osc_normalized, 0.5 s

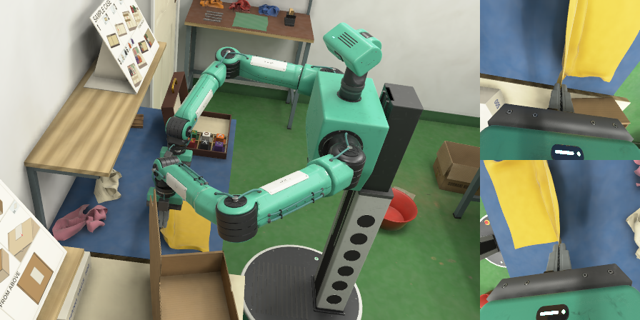R 604 53 883, 0 18 -98, 100 1 1, 2. L 600 276 883, 1 18 -98, -100 -2 -1, 2. Base. Camera 417 1350 2007, -3 -79 -61, -99 -6 13

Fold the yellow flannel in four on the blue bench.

[-0.040, -0.002, 0.030, -0.010, -0.036, 0.000, 0.93, -0.047, 0.009, 0.030, -0.018, -0.024, 0.001, 0.93, 0.000, 0.000, 0.000]
